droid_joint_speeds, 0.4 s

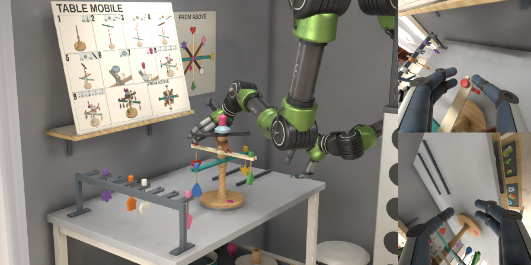R joints -66 -40 112 -88 -73 -61, 327 -140 870, 70 3 -72, -70 26 -67, 37, tips 0 -28 145, 12 27 147, -12 26 147. L joints -32 9 98 -14 -65 121, 603 46 967, 57 52 -64, 36 -85 -37, 26, tips 0 21 145, 12 -22 146, -12 -20 146. Torso joints 697. Base. Camera -534 1478 1405, 60 -77 -22, -79 -62 0

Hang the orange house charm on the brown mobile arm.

[0.00, 0.00, 0.00, 0.00, 0.00, 0.00, 0.71, 0.000, 0.000, 0.000, 0.000, 0.000, 0.000, 0.000, 0.000, 0.000, 0.00, 0.04, 0.14, 0.00, -0.20, 0.01, 0.79, 0.000, 0.000, 0.000, 0.000, 0.000, 0.000, 0.000, 0.000, 0.000, 0.000, 0.000, 0.000, 0.000]
